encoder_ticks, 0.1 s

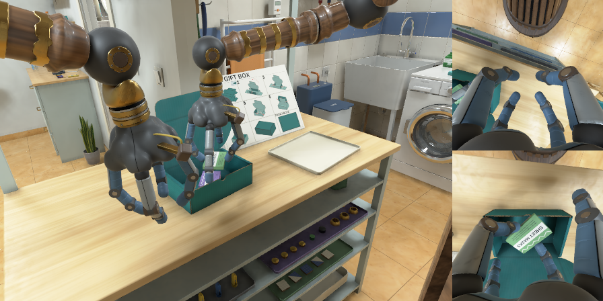R joints 36 59 -107 100 56 -81 22, 575 -57 990, 0 0 -100, 64 77 0, 53, tips 0 -35 179, 120 0 176, 0 37 179, -117 0 177. L joints 58 79 -132 132 51 -61 60, 400 178 1036, 1 -14 -99, -89 45 -7, 55, tips 0 37 179, 37 0 179, 0 -38 179, -37 0 179. Torso joints 625. Base. Camera -68 329 1377, 75 -49 -44, -57 -82 -4
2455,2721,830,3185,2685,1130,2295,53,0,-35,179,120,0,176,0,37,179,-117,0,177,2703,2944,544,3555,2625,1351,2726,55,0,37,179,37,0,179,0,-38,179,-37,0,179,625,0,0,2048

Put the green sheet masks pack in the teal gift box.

2451,2718,832,3176,2684,1134,2292,37,0,-14,169,121,0,175,0,6,163,-120,0,175,2703,2945,544,3554,2626,1352,2725,55,0,37,179,38,-1,180,0,-38,179,-37,0,179,625,0,0,2048
